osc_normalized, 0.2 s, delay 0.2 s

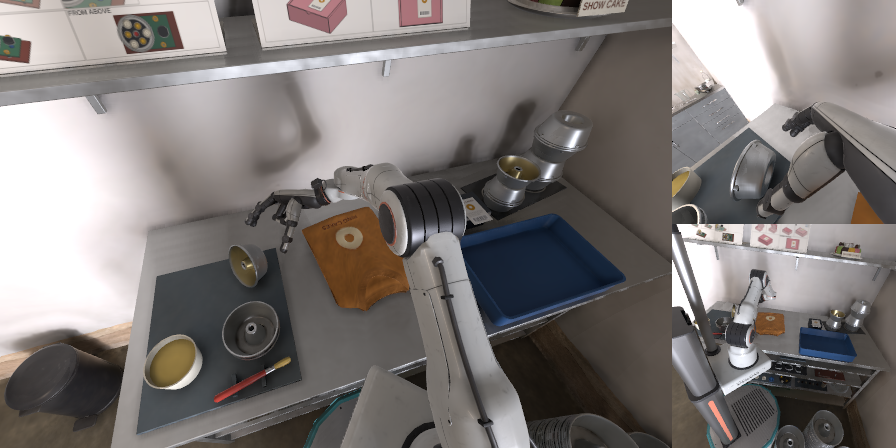R 382 605 986, -79 21 -58, 28 96 -3, 135, tips 21 -12 176, 34 145 178, 9 145 178, -14 57 94, -31 55 84. Base. Head 26 50. Camera 11 193 1645, 58 28 -77, 44 -90 0

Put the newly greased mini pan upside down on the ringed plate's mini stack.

[-0.047, 0.003, -0.045, 0.011, 0.008, -0.014, -0.99, 0.000, 0.000, 0.000, 0.000, 0.000, 0.000, 0.000, 0.000, 0.000, 0.000, 0.000, 0.000, 0.000, 0.000, 0.000, 0.000, 0.000, 0.000, 0.000, 0.000]
